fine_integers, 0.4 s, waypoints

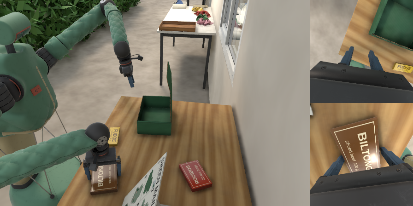R 624 -484 17, 0 0 -100, -98 -21 0, 110. L 668 74 148, 21 2 -98, 10 -99 0, 45. Base. Camera 865 -1099 753, -5 85 -53, 100 5 0
62440,-48442,1715,24461,-19668,-39,11000,66806,7397,14773,-31060,-1584,-3285,4533,0,0,0

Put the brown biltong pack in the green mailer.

62462,-48450,1496,24500,-19698,-22,11000,66794,7396,14816,-31078,-1588,-3294,4533,3,4,1
